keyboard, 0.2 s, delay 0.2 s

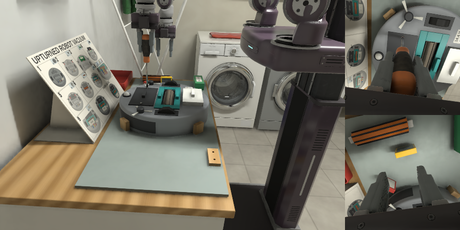R -29 265 1130, 0 100 0, 100 0 -5, 46. L -91 199 915, 0 100 0, 100 0 -8, 30. Base. Camera 436, 1 46 89, 100 -3 0

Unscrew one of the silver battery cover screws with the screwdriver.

L> d1 r1 e24 x10
